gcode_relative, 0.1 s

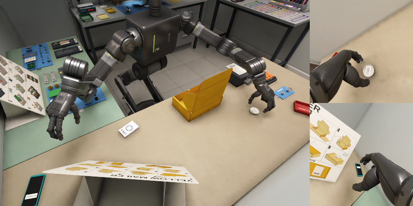R 295 -653 1013, 13 -22 -97, 48 -84 26, 77, tips 15 1 124, 24 93 125, 6 93 125, -10 40 66, -21 39 60. L 672 177 848, 0 0 -100, -100 -8 0, 66, tips 15 -6 125, 24 -87 125, 6 -88 125, -10 -40 67, -22 -39 60. Base. Camera 773 -645 1524, -52 45 -73, 65 76 -1

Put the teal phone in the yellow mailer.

T1 G91 G1 X0.0 Y0.0 Z0.0 A0.0 B0.0 C0.0 S76.5
T2 G91 G1 X-0.1 Y-0.6 Z-9.9 A0.0 B0.0 C0.0 S66.7
